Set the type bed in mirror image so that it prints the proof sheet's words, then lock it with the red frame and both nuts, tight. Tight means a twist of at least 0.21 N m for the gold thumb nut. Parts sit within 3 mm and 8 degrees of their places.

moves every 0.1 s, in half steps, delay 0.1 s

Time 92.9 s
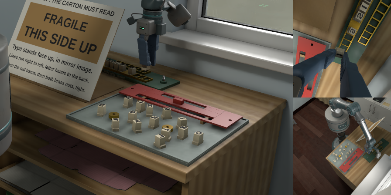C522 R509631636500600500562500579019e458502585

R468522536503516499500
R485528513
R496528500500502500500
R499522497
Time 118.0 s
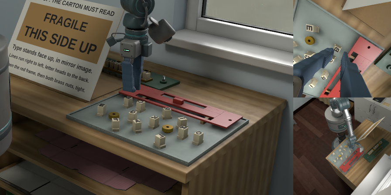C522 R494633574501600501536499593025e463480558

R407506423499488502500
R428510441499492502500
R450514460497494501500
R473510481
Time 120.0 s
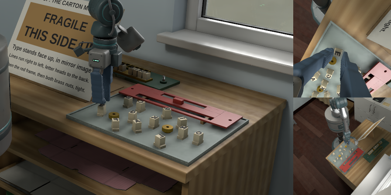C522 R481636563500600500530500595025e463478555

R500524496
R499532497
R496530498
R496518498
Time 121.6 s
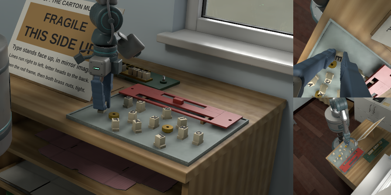C522 R481639562500600500530500595019e465480555

R514454513500494500500
R532462527500488500500
R560476551500478500500
R582488572500468500500
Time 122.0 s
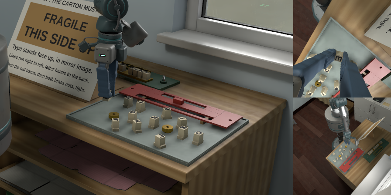C522 R489631569500600500520500598019e461476555

R597494587500460500500
R596496593501454498500
R590496602501448498500
R579496608503440499500
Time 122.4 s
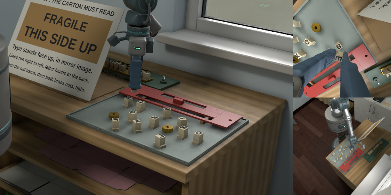C522 R507631586499600500491500600019e464484562

R565496619503430499500
R547496626503422499500
R522498632501410498500
R499498635503402499500
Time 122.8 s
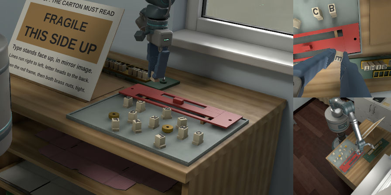C522 R517631611499600499441500581019e465496573

R473498635503398499500
R454496628503398499500
R438496624500398500500
R430496618500398500500
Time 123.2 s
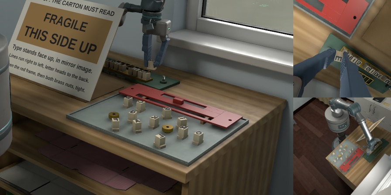C522 R510631637500600500402500522019e458504586

R421498614500398500500
R417498607502400501500
R415500602502404501500
R418504595502412501500
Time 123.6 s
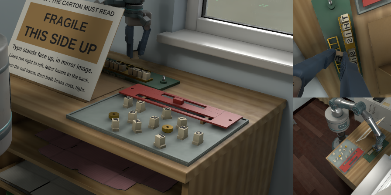C522 R494631660500600499411500454019e448510598

R432510573500430500500
R455514548500452500500
R479520521502476501500
R494522504
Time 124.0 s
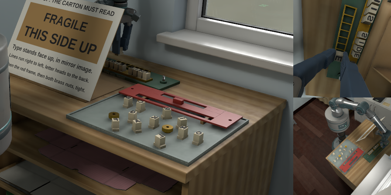C522 R484635671500600499435499424019e442517604

R500518496
R499510497
hold
hold
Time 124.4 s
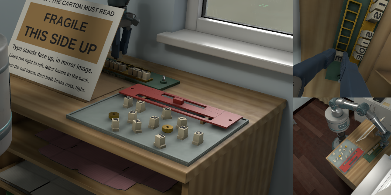C522 R484638671500600500434499425019e442519604

hold
R500496496
hold
R501496494
R501496494
hold
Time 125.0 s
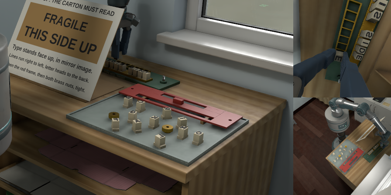C522 R484638671500600500434500425019e442519604

R500496496
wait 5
R497500497
R495504498
R495514498
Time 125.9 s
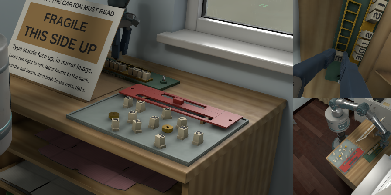C522 R484638671500600500434500425019e442519604

R497522497
R499520497
R499512497
hold
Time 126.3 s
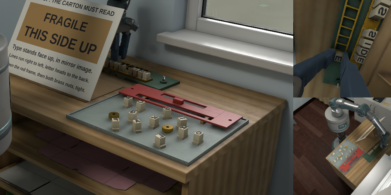C522 R484642671500600500434499425019e442522605

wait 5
R499498497
hold
hold
R498498499500500500510
R498498499500500500506
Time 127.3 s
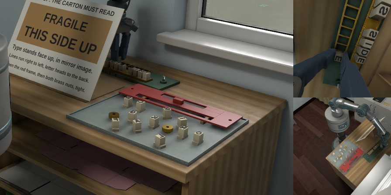C522 R484642671500600500434499425019e442522605

R499498497
hold
R498492495
R498482495
